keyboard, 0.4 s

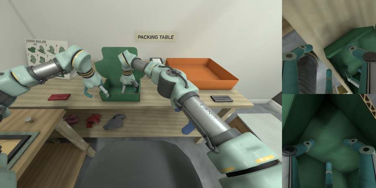R -92 436 514, -7 99 9, -99 -6 -16, 83, tips 0 -49 146, 44 25 147, -43 24 147. L -250 377 433, 0 97 25, 2 -25 97, 96, tips 0 56 146, 48 -28 146, -48 -28 147. Base. Head 0 42. Camera 457, 0 67 74, 100 0 0

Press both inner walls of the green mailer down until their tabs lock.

R> s1 z15 index -1 0 0 L> f16 s1
